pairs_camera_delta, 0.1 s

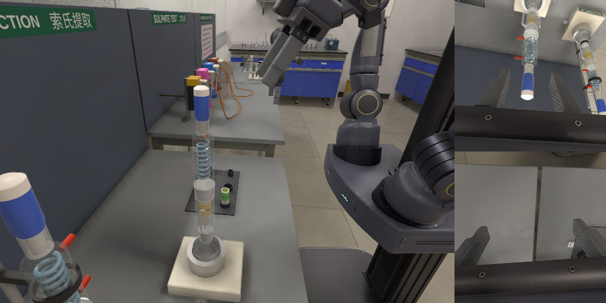R 192 -227 1039, -1 88 48, 1 48 -88, 110. L 64 -124 399, -52 76 40, 2 48 -88, 53. Camera 561, 1 -88 -48

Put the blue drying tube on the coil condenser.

R: position x=+0 y=+0 z=+0 rotation rx=+0.0 ry=+0.0 rz=+0.1 | L: position x=+1 y=+1 z=+0 rotation rx=+0.0 ry=+0.1 rz=-0.2
